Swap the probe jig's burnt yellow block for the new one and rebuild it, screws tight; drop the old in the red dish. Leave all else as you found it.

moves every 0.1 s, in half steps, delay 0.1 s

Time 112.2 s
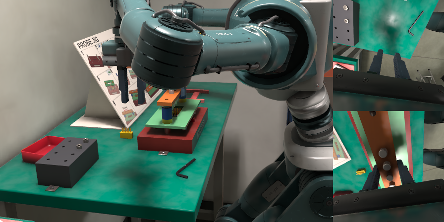C519 R502583528499600500597501476040e514536602 L480566458500600498597500476026e498526388

R498466500
R500454500
R500438500
R500428504
R501440518500494500500e515452511
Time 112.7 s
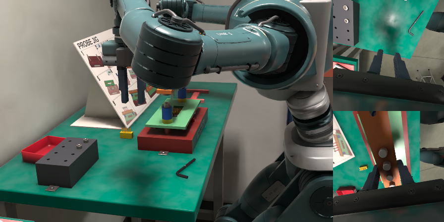C519 R502573528499600500597501476040e514531602 L480566458500600498597500476026e498526388

R505460536500484500500e531458532
R511480563500472500500e549482554
R517494587500462498500e564512571 L502500504500500500518
R521502607500456498500e583528582 L510502523
R524504616500450500500e601528582 L518504551
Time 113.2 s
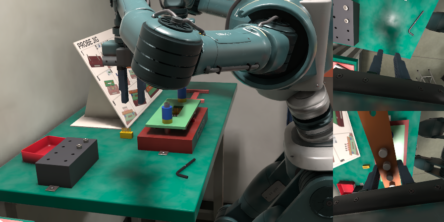C519 R504563541499600499600501495040e524525613 L480566458500600498597500476027e498526388

R524504620500448500500e612526575 L528508578
R522504621502448500500e615522561 L536512595
R522504623502446500500 L541512605502502500500e436474598
R522502621500446500500 L543510609e441474607
R522502617500450502500 L543510609e447480615
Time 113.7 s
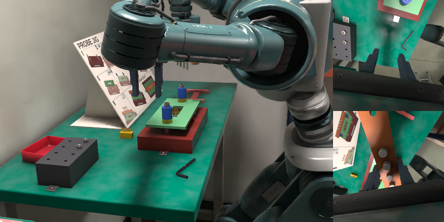C519 R510565574500600499591501541040e554532631 L488569479500600498597500475044e484522406

R521504607502454502500 L541514603e459486614
R515502583502462500500 L531516582e473492592
R511500557502472500500 L521520557e485498565
R504500530500486500500 L511530531
R501500510500496500500 L505536512
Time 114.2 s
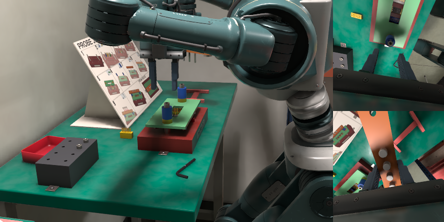C519 R515565600499600500568501573040e578534635 L497573503499600498597500475044e473519434

R500498500 L500524502
hold
L500500500
hold
L500502500
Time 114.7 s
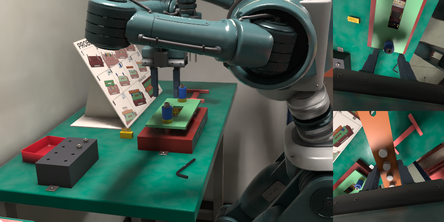C519 R515565600499600500568501573040e578534635 L497578504499600498597500475044e473520434

L500516500
L500532500
L502540500
L502542500
L502538500
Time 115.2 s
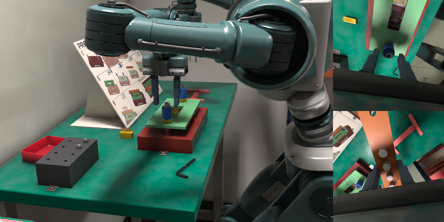C519 R515565600499600500568501573040e578534635 L497584504500600499597500475044e472523435

L502534500
L500520500
hold
hold
hold
L500500500500500500460
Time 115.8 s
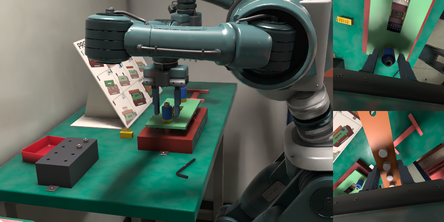C519 R515565600499600500568501573040e578534635 L498590504500600499597500475044e472527435

L500500500500500500460
L500500500500500500461
hold
hold
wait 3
L500476498
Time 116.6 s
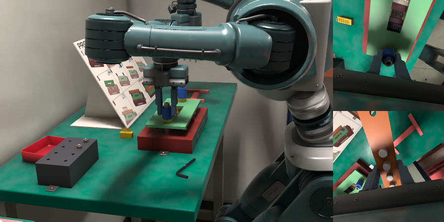C519 R515565600499600500568501573040e578534635 L498590504500600499597500475027e472527435

L500452498
L500440500
L498440500500500498500
L488452497
L475468494
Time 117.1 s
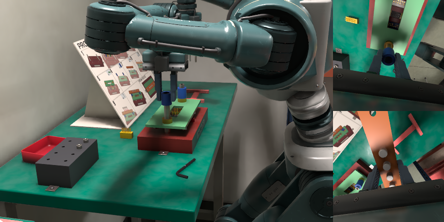C519 R515565600499600500568501573040e578534635 L497579504500600499597500475027e473522434

L459492489
L447514488
L443536487
L441548487
L435564485500500502500e501532482
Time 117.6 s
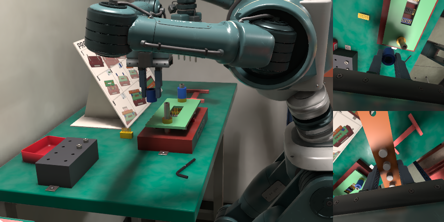C519 R515565600499600500568501573040e578534635 L486578502501600499597499475027e474524429

L426578482e502534480
L422584480
L424580482
L439568485498500502500
L457560489
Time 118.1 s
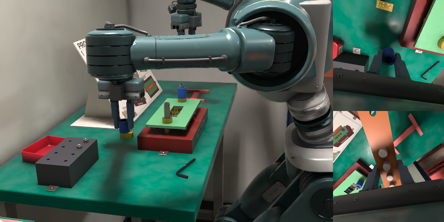C519 R515565600499600500568501573040e578535635 L467598497501600499597499475027e474534424

R500500500 L478552496
L490544499
L498526498
hold
L500502500
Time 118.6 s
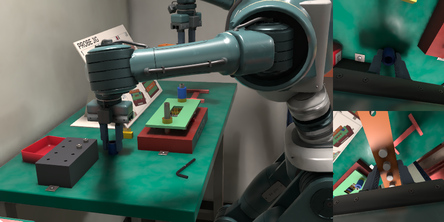C519 R515565600499600500568501573040e578535635 L461610496500600498597499475027e474540425

hold
L500500500
hold
hold
hold
L500500500500500500517
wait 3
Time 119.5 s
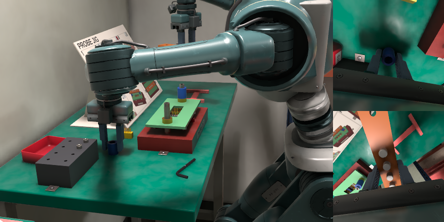C519 R515565600499600500568501573040e578535635 L461610496500600498597499475041e474540425

L500498500
L500480500
L502458502
L509444507
L518442519
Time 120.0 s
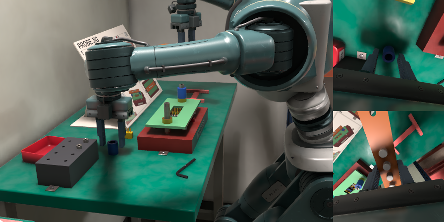C519 R515565600499600500568501573040e578535635 L461606496500600498597500475044e474538424

L533448539
L553456562
L568458577
L577458584502500500500
L581460588e495474591
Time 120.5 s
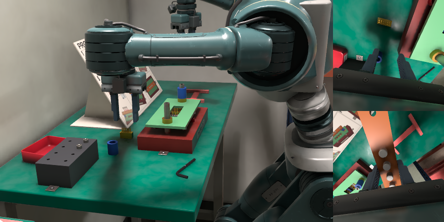C519 R515565600499600500568500573040e578535635 L472593508500600498597500475044e472532435

L581460588e502470596
L580460590500500498500
L579460588
L579460586
L579462584
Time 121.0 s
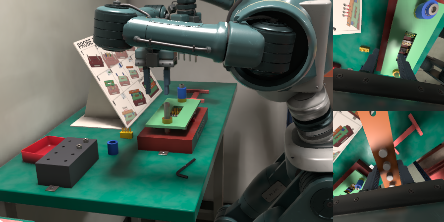C519 R515566600499600500568500573040e577535635 L495581534500600498597500475044e474524466

L568470575
L555480560
L533496535
L515514517
L504516506
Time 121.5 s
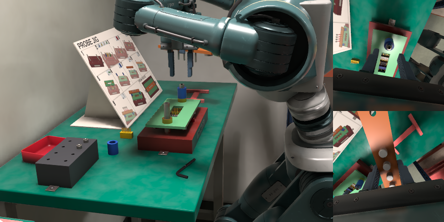C519 R515565600499600500568501573040e578535635 L509575549500600498597500475044e480521481

hold
hold
hold
Re504488500 L498516500
L498534500
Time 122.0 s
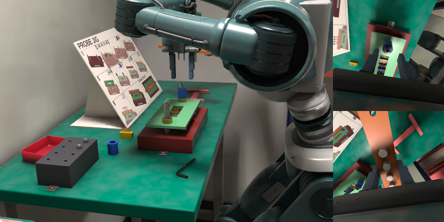C519 R515566600499600500568501573040e578535635 L509578550500600498597500475044e480522482

L498542500
L498542500
L498538500
L500534500
L498520500
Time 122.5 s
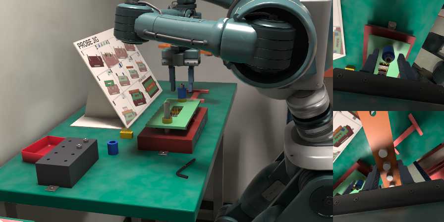C519 R515566600499600500568501573040e578533635 L509588550500600498597500475044e480526483

hold
L500500500
hold
L500500500500500500460
L500500498500500500460
L500500498500500500460
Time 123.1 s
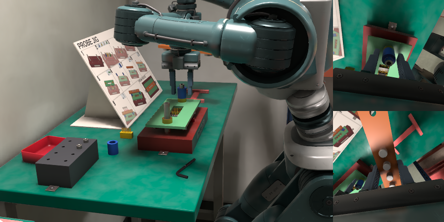C519 R515565600499600500568501573040e578533635 L509590550500600498597500475032e480528483

L500500500
hold
hold
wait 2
L500476500
L500450500
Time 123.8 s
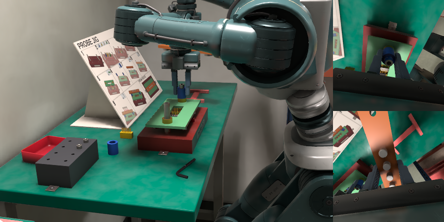C519 R515565600499600500568501573040e578533635 L509590550500600498597500475027e480528483

L500438498
L498440496
L489452491
L478470482
L461496465
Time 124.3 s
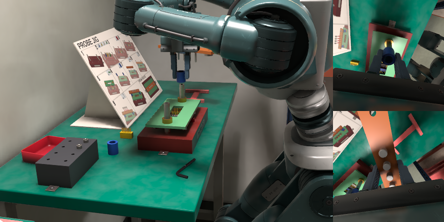C519 R515566600499600500568501573040e578533635 L508576549500600498597500475027e480521481

L446520450
L431538437
L422548430
L418554426
L418554426
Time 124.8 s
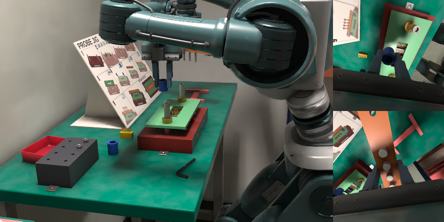C519 R515565600499600500568501573040e578533635 L491583533500600499597499475027e472526459

L418554426
L420554424
L422552428
L428552434498500502500
L448552452
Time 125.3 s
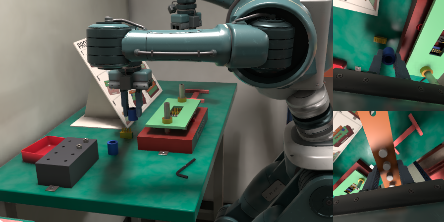C519 R515565600499600500568501573040e578533635 L471596516501600499597499475027e471533442

L467552469
L483550485
L494544495
L500528500
hold
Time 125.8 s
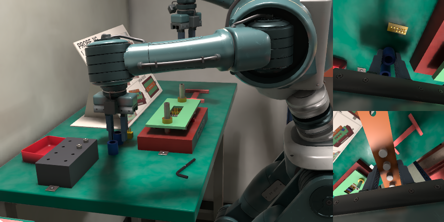C519 R515565600499600500568501573040e578533635 L463610508500600498597499475027e471539436

L500504500
hold
L500500500
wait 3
L500500500500500500517
hold
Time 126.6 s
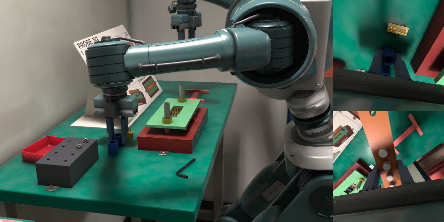C519 R515565600499600500568501573040e578533635 L463610508500600498597499475027e471540436

hold
hold
hold
L500482500
L500460500500500500506
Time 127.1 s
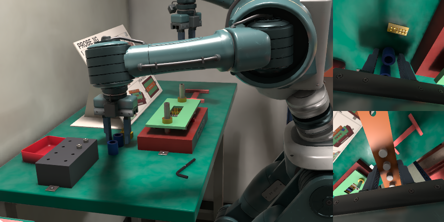C519 R515565600499600500568501573040e578533635 L463609508500600498597499475044e471539436

L506446503
L515444511
L532446523
L555446538
L574448550
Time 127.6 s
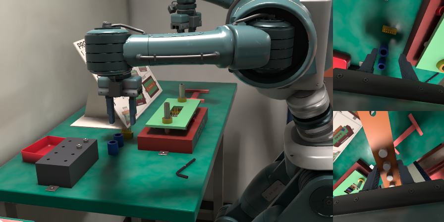C519 R515565600499600500568500573040e578533635 L468596511500600498597500475050e471534437

L585450557
L585454557502500498500
L581460554
L566474545
L549490532
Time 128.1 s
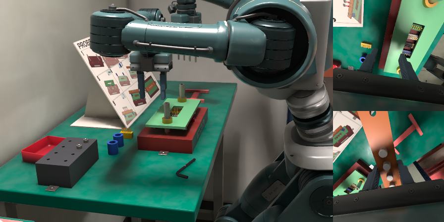C519 R515565600499600500568500573040e578533635 L489584526500600499597500475050e471527452

L528512518
L511528507
L502526502
hold
hold
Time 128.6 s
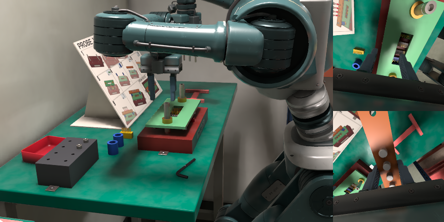C519 R515565600499600500568501573040e578533635 L495588529500600499597499475050e472529459

hold
L500516500
L500534500
L502542500
L500538500
L500522500e500506502
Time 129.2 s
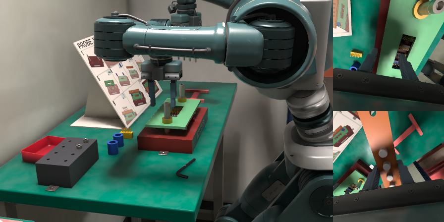C519 R515565600499600500568501573040e578533635 L495593529500600499597499475050e472532459

L500508500e500494500
Le500496500
hold
L500500500500500500460
L500500500500500500460
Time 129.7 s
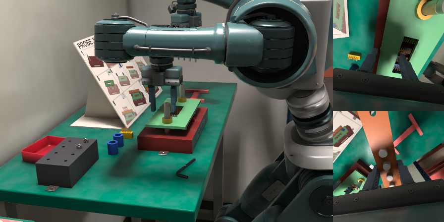C519 R515565600499600500568501573040e578533635 L495596529500600499597499475050e472532460

L500500500500500500460
L500500500500500500490
L500500500500500500490
L500500500500500500490
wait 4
L500480500
L500460500
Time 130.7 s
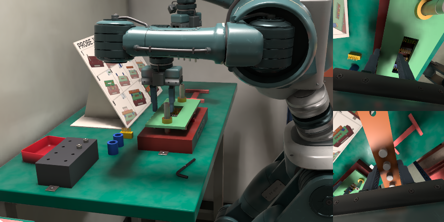C519 R515565600499600500568501573040e578533635 L495596529500600499597499475039e472532460

L502448500
L502446498
L500448500
L500448500
L500450494
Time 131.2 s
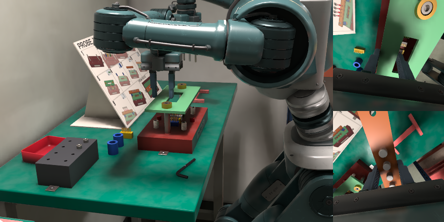C519 R515565600499600500568501573040e578533635 L495584529500600499597500475039e472526459

L495454486
L489468469
L482482449
L474494424
L466500402
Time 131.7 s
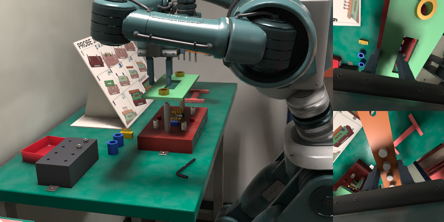C519 R515566600499600500568501573040e578533635 L493575523500600499597500475039e472522452

L463504391
L461506387498500500500
L461506387e530508381
L460506385498498500500e542506380
L463506389
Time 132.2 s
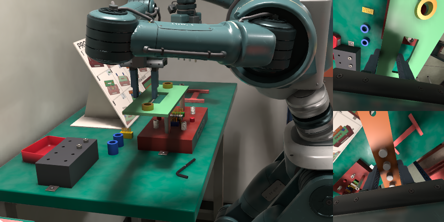C519 R515566600499600500568501573040e578533635 L483576495500600499597500475039e476525421

L465510394
L471526412498500500500
L474544430
L479570442
L482588447
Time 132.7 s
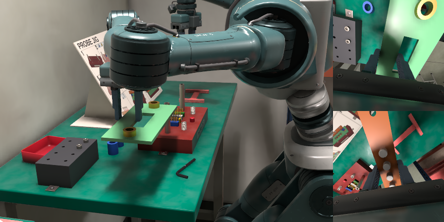C519 R515565600499600500568501573040e578533635 L475582470500600499597500475039e489530397

L486592455
L489580463
L492562473498500500500
L495548484e502508500
L498542494
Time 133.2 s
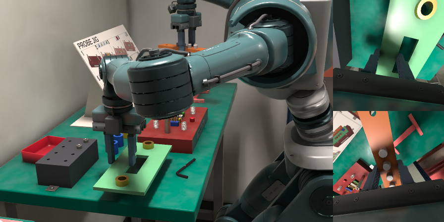C519 R515565600499600500568501573040e578533635 L471604459500600499597500475039e496538389

L500538498
L502522500
L500506500
hold
hold
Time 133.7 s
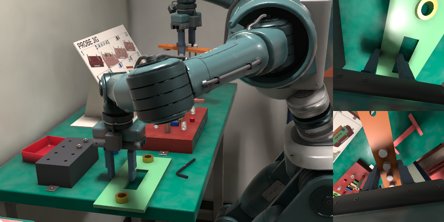C519 R515566600499600500568501573040e578533635 L471612458500600499597500475039e495540390

L500498500
hold
hold
hold
L500500500500500500511
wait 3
L500492500
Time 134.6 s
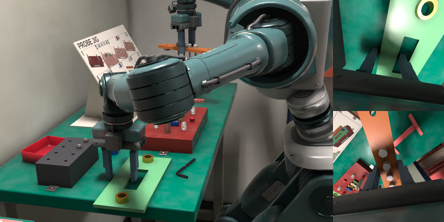C519 R515565600499600500568501573040e578533635 L471612458500600499597500475050e496540390

L502472500
L504454506
L507448515500500500497
L515448533
L527450558
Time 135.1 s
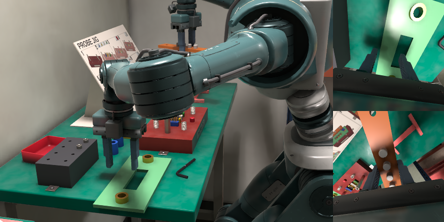C519 R515565600499600500568501573040e578533635 L472604459500600499597500475048e495538390

L537450579
Re498500500 L541450589e444478571
L544448593502500498500e444472579
L546446595
L546448595
